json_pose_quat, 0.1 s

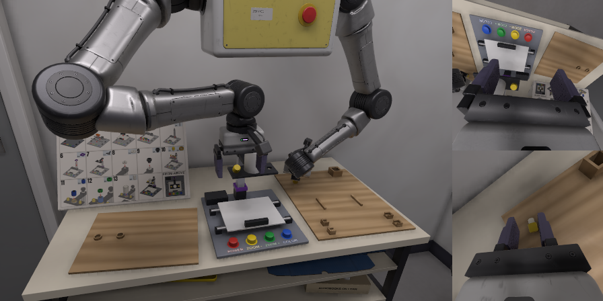R 148 -229 74, 74 -40 -55, -51 -86 -7, 36. L -142 100 270, 1 0 -100, 3 100 0, 94. Base. Camera -713 288 584, 88 -24 -41, -25 -97 1
{"right": {"position": [0.148, -0.229, 0.074], "rotation": [0.096, 0.843, -0.252, 0.465], "gripper": 0.036}, "left": {"position": [-0.142, 0.100, 0.270], "rotation": [0.005, 0.013, 1.000, 0.001], "gripper": 0.094}, "base": [0.000, 0.000, 0.000]}

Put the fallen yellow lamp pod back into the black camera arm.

{"right": {"position": [0.148, -0.229, 0.071], "rotation": [0.099, 0.844, -0.201, 0.488]}}
